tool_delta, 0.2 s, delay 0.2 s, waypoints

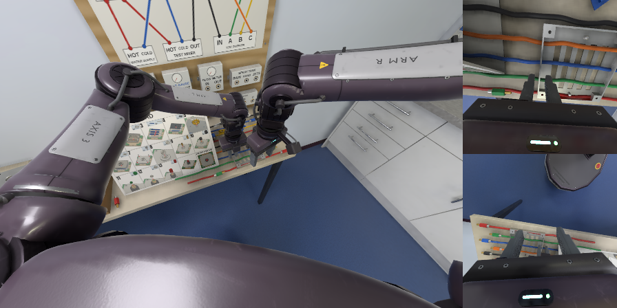R 100 424 290, 0 100 0, -81 0 -59, 60. L 7 593 422, 0 100 0, 93 0 37, 19. Base. Camera 635, 0 81 58, 100 0 0

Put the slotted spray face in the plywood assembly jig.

R499500500500500499500 L500500510500500500501 B500500500
